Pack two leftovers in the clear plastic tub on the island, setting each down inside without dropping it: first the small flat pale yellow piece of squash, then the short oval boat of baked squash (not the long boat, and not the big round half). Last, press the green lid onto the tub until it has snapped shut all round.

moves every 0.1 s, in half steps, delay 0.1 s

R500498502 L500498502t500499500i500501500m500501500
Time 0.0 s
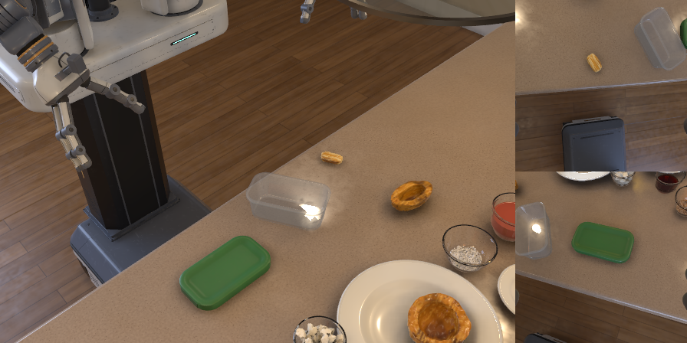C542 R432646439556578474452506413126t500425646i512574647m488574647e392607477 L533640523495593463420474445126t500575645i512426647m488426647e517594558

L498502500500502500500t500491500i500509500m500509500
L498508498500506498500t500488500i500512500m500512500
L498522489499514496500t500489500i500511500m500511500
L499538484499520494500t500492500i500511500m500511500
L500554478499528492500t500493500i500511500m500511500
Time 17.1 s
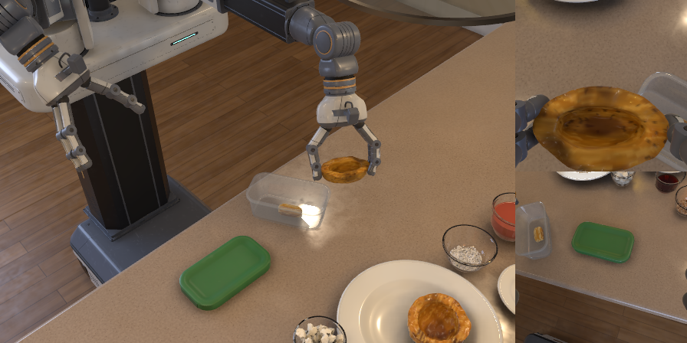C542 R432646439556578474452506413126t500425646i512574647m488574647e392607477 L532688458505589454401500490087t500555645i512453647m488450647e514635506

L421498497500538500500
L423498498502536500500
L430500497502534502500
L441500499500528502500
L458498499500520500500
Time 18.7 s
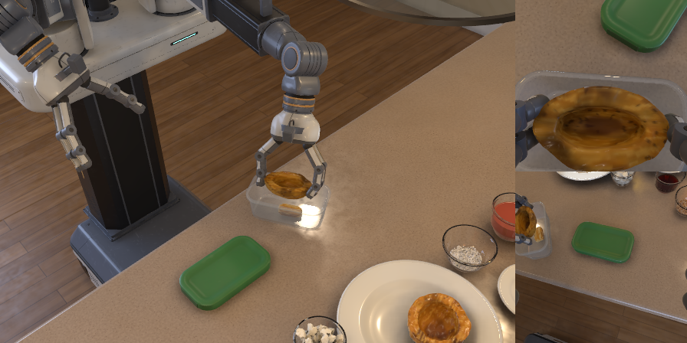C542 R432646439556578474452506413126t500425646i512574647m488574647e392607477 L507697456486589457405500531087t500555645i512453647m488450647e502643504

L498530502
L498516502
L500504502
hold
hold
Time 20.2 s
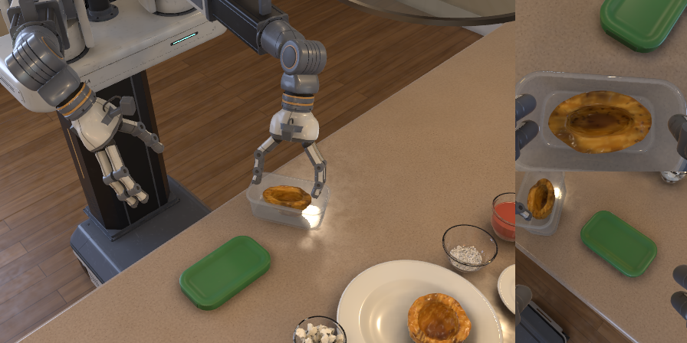C542 R446664432553585494490499401110t500436647i512563647m488563647e405616461 L506692457486589457405500530104t500562646i512441647m488442647e502641505

R548552479496462512500t500497499i500503499m500503499 L536436581504470501500
R548552479496462512500 L543456596504462501500
R548554479496462512500 L546468605506460501500
R548552477496462512500 L546470605506460501500
R548554477496462512500 L546468605506460501500
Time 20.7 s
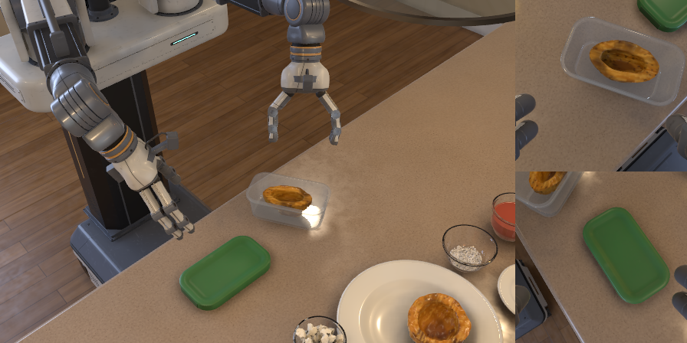C542 R458678426544590508523497403114t500434646i512565646m488565646e420625446 L517680478498591458400499502102t500560645i512441647m488441647e502628522

R548554477496462512500 L546470605506460501500
R548552479496462512500 L546470603506460501500
R548552479496464512500 L546470603506462499500
R544548481496466510500 L546470603506462499500
R539542484497470508500 L546470603506462501500
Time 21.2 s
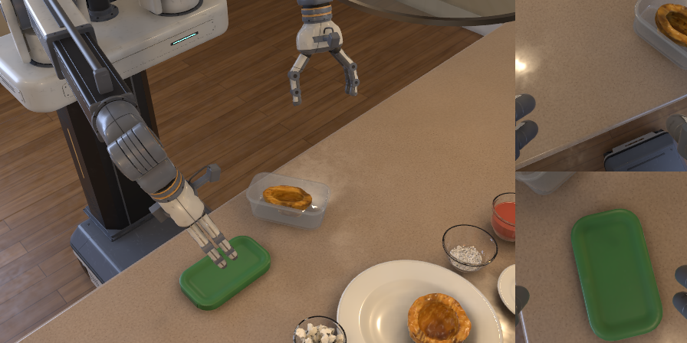C542 R470692421530594518554499416114t500434646i512565646m488565646e438634433 L529673504511592463405499468102t500560645i512441647m488441647e504622542

R528528488497478506500 L541472594506464501500
R517516495497486504500 L535476583506468501500
R506506499 L525482561504476499500
R500500500 L516488539504484501500
L507492517
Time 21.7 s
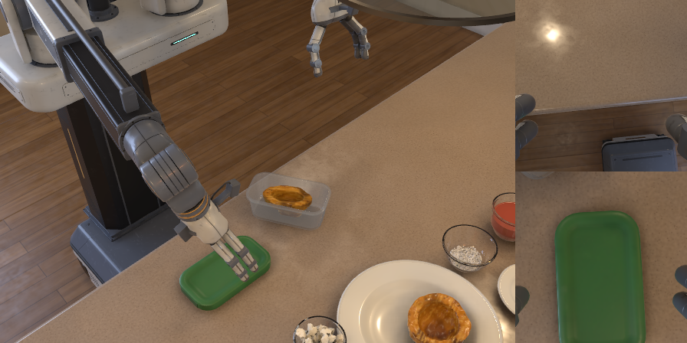C542 R476698418524595520565500424115t500434646i512565646m488565646e448639428 L538667524519594471417500444102t500560645i512441647m488441647e507617556

hold
hold
L498498502
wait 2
R500496502
R497494504500500502500
hold
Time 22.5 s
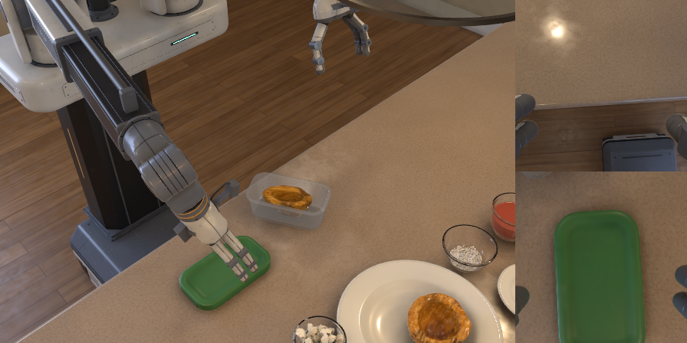C542 R475698418524595520565500424115t500434646i512565646m488565646e448639428 L539667525519594472418500443102t500560645i512441647m488441647e508617557

R497494504500500500500
hold
hold
hold
R500508502
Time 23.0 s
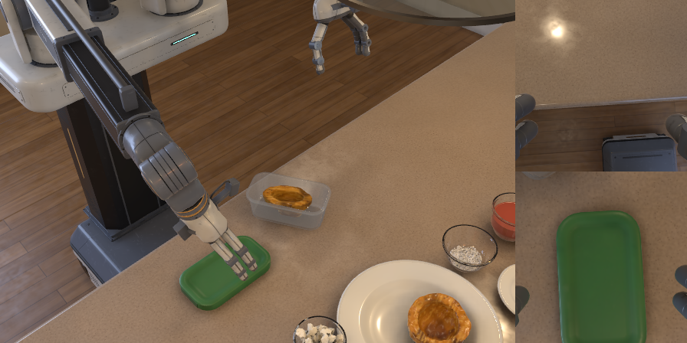C542 R475697419524595520565500424115t500434646i512565646m488565646e448639428 L539667525519594472418500443102t500560645i512441647m488441647e508617557

R498520502
R497538504
R495552503
R497552504
R498542502
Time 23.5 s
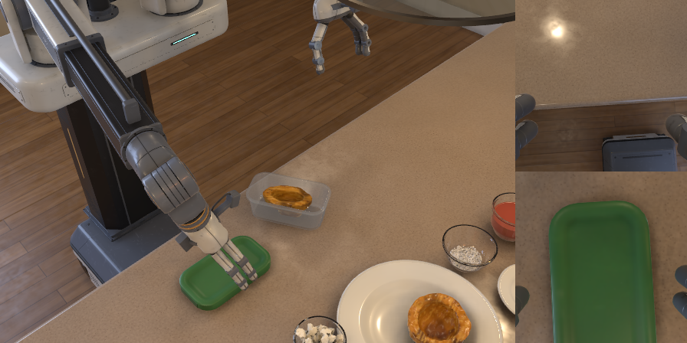C542 R475706419524595520565500424115t500434646i512565646m488565646e448645428 L539667525519594472418500443102t500560645i512441647m488441647e508617557

R497528504
R498516502
R500506502
R500500502
hold
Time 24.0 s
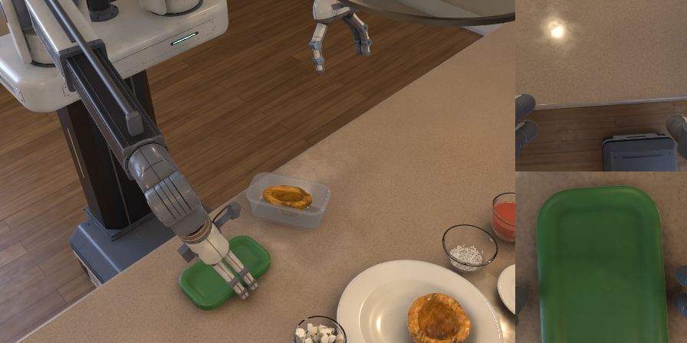C542 R475712419524595520565500424115t500434646i512565646m488566646e448651428 L539667525519594472418500443102t500560645i512441647m488441647e508617557

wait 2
Rt500510500i500491500m500491500
Rt500513500i500487500m500487500
Ri500488500m500487500
Rt500506500i500488500m500486501
Rt500492500i500500501m500486501
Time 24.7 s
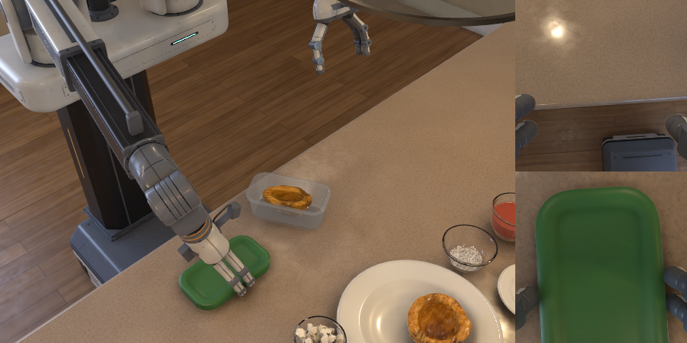C542 R475712419524595520565500424095t500444646i512555646m488556646e448651429 L539667525519594472418500443102t500560645i512441647m488441647e508617557

Rt500498501i500496501m500495501
Rt500512502i500491501m500492501
Rt500524501i500481500m500483500
Rt500525500i500480499m500479500
Rt500525499i500476498m500475499
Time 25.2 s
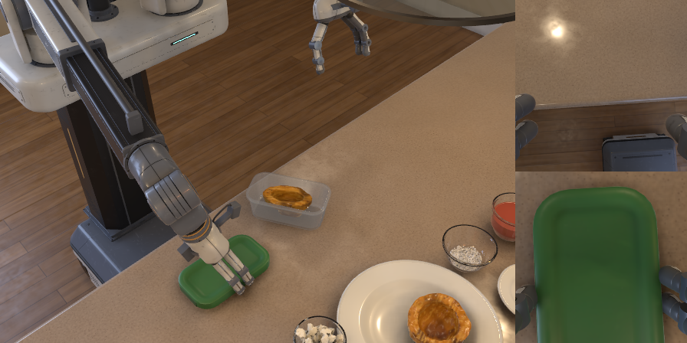C542 R475712419524595520565499424092t500443646i512552647m488552646e448651429 L539667525519594472418500443102t500560645i512441647m488441647e508617557

Rt500526498
Rt500526499
hold
R498498502
R501490506
R504480511502504500500
R511458522500508500500
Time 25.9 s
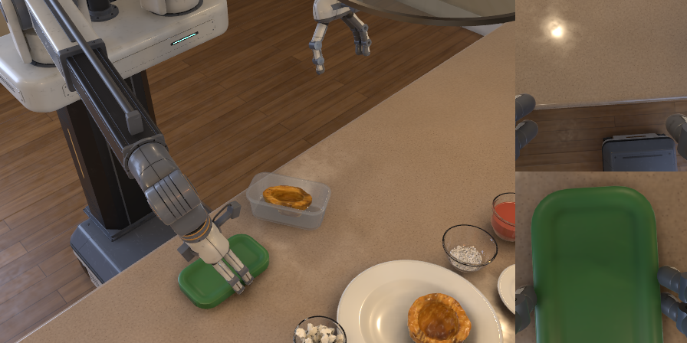C542 R475711419524595520565500424091t500442646i512551647m488551647e448651429 L539667525519594472418500443102t500560645i512441647m488441647e508617557

R515440531500512500500
R524422542498518500500
R530418550498526498500
R533428556498532498500
R533446558498534498500
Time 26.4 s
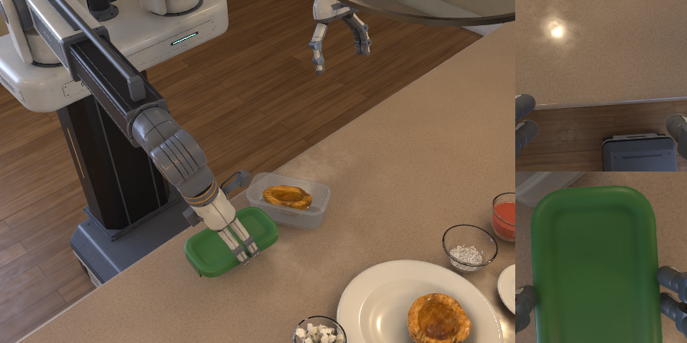C542 R480697427526595516555499416091t500442646i512550647m488551647e450639438 L539667525519594472418500443102t500560645i512441647m488441647e508617557

R531470556498536498500
R530486552498536498500
R527498549498538498500
R527502549496536497500
R527504549496536497500
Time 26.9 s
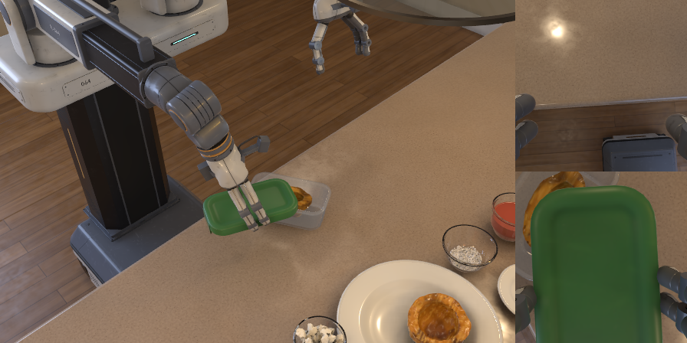C542 R488690440531595505526497404091t500442646i512550647m488551647e453633456 L539667525519594472418500443102t500560645i512441647m488441647e508617557

R529504547498536498500
R529502547498538498500
R529502547496538497500
R527502549496536497500
R527502549498536498500
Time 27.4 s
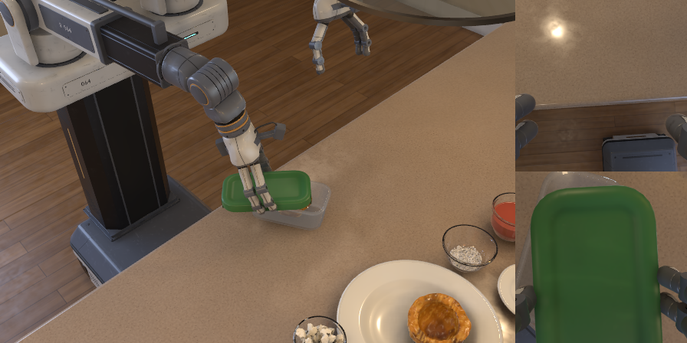C542 R496692451532594492494494400091t500442646i512550647m488551647e458635473 L539667525519594472418500443102t500560645i512441647m488441647e508617557

R524500542498532498500
R523500536498528498500
R514500527498520500500
R509500518500512500500
R503498507500506500500
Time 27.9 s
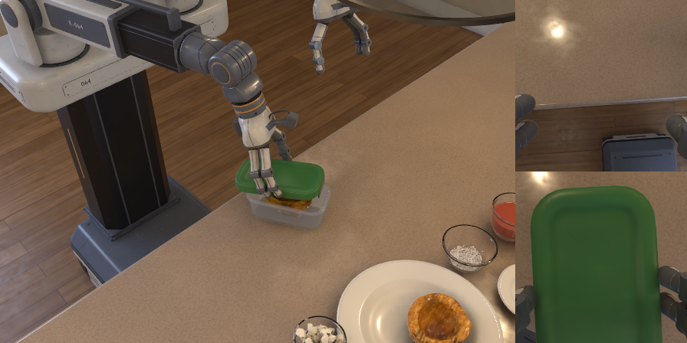C542 R502693460530594482469492405091t500442646i512550647m488550647e463636487 L539667525519594472418500443102t500560645i512441647m488441647e508617557

hold
R498496502
hold
hold
R501502494500500502500
R506508489499500504500
